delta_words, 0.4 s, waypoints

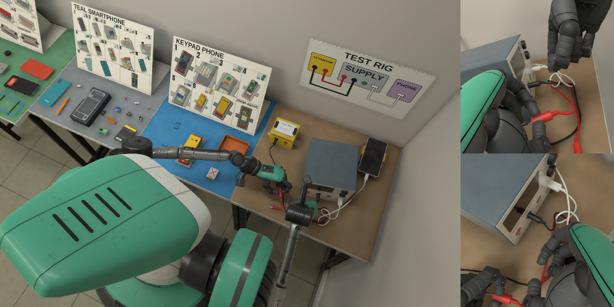R 186 1084 351, -37 79 49, 90 43 -3, 9, tips 17 30 106, 18 65 108, 7 43 75, -10 40 66, -22 39 60. L 147 1119 392, 35 84 -40, -93 38 -2, 0, tips 18 -35 106, 19 -55 108, 7 -45 63, -10 -42 56, -22 -42 51. Base. Camera 1988, -3 89 45, 100 4 0

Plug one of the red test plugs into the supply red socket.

R left 39 down 6 near 7 tipnear 2 ccw 1 tipleft 9 open 1t500500500i500500500m500500499r500500499l501500499 L left 3 up 4 near 2 cw 4 tipright 8 close 1t500491496i502509495m500500501r500500500l501501501 B500500500
